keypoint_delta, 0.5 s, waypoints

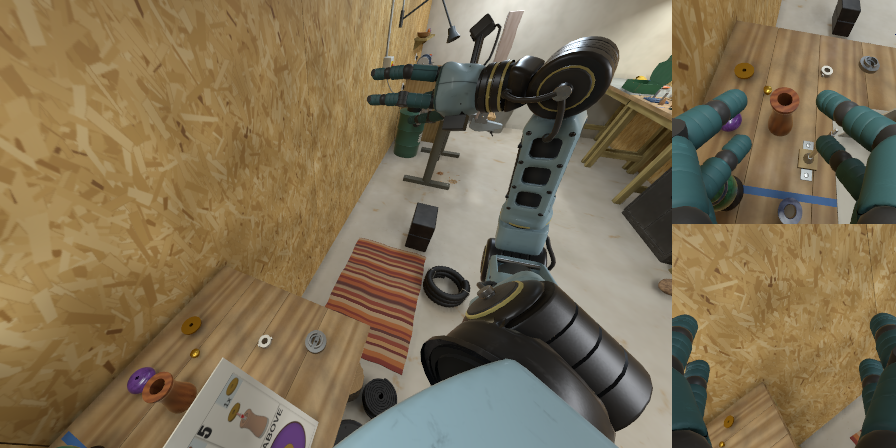R 113 110 446, -69 26 68, 71 42 56, 112, tips 19 -66 131, 19 66 131, -19 66 131, -19 -66 131. L -410 399 -1, 28 55 79, 96 -9 -27, 45, tips 19 29 132, 19 -32 132, -19 -33 132, -19 32 132. Base. Camera 664, 0 68 73, 100 0 0

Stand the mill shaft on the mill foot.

R500500500501501501501501501m500500500 L550602475485517491533507486t500491498i500511498m500511498r500489498 B500500500
